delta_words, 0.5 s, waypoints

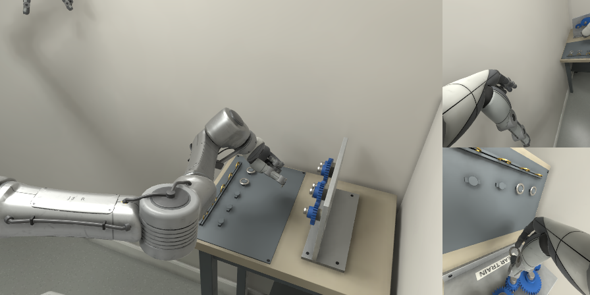R 168 658 758, 75 48 -45, 12 58 81, 11, tips 17 32 122, 18 69 124, 7 49 68, -11 47 61. L -526 307 1158, 0 100 0, -87 0 -50, 104, tips 9 10 133, 25 -112 135, 6 -113 135, -11 -113 131. Base. Camera 758, 0 58 81, 100 0 0

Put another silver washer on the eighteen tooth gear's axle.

R right 52 up 17 near 23 tipnear 16 ccw 6 tipright 20 close 11t501511496i502490496m500500500r500500500 L right 0t500500500
